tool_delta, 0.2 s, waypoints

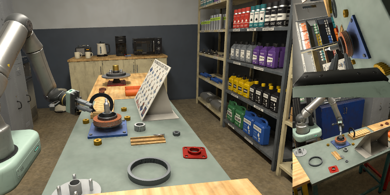R -279 330 1058, 91 23 -35, -17 97 20, 18. Base. Camera 1247, -1 26 96, 100 3 0

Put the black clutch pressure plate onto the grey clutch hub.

R488495493488506513500 B500500500
